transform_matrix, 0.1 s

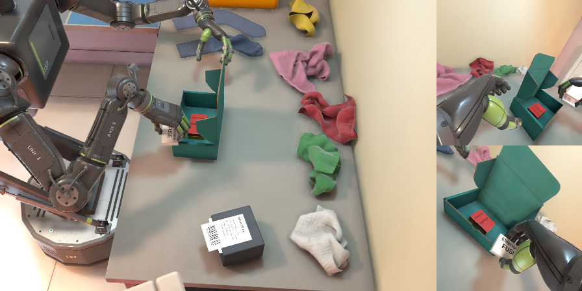R 455 -140 874, 0 0 -100, 99 14 0, 43, tips 15 16 124, 21 74 126, 4 74 125, -13 72 122, -27 69 109. L 551 153 896, -16 -84 -52, -93 31 -20, 70, tips 15 -4 125, 21 -89 125, 4 -89 126, -13 -90 122, -27 -91 108. Base. Camera 639 -933 1853, -3 61 -79, 100 6 0
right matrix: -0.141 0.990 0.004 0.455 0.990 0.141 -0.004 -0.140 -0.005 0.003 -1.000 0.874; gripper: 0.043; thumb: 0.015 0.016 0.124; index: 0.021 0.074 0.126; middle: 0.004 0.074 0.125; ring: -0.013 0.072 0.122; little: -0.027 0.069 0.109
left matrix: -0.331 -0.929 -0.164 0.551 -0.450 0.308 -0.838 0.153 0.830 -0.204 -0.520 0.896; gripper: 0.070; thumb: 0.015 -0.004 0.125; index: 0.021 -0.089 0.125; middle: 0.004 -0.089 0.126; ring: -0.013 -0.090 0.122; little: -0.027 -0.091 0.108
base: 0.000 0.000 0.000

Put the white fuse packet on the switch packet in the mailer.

right matrix: -0.071 0.997 0.002 0.468 0.997 0.071 -0.005 -0.089 -0.005 0.002 -1.000 0.873; gripper: 0.028; thumb: 0.015 0.029 0.122; index: 0.021 0.066 0.124; middle: 0.004 0.072 0.124; ring: -0.013 0.070 0.121
left matrix: -0.253 -0.956 -0.150 0.558 -0.394 0.243 -0.887 0.150 0.884 -0.165 -0.438 0.895; index: 0.021 -0.090 0.125; middle: 0.004 -0.090 0.126; little: -0.028 -0.092 0.109
